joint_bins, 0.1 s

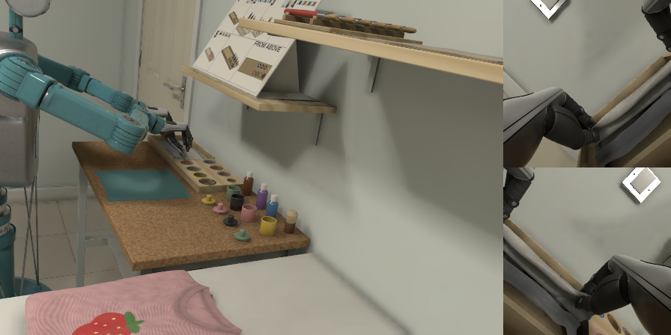R joints 76 25 -83 98 1 -73 84, 647 -72 55, 50 0 -87, 87 -1 50, 0, tips 15 37 126, 19 50 125, 5 48 126. L joints 78 34 -86 102 3 -68 86, 648 122 56, 50 -1 -87, -87 0 -50, 0, tips 15 -36 125, 21 -50 125, 4 -50 126. Torso joints 239. Base. Camera 5 -1597 563, 50 81 -32, 87 -48 15

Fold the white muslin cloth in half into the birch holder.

128 128 128 128 128 128 128 0 128 128 128 128 128 128 128 128 128 128 128 128 128 128 128 128 0 128 128 128 128 128 128 128 128 128 128 128 128 128
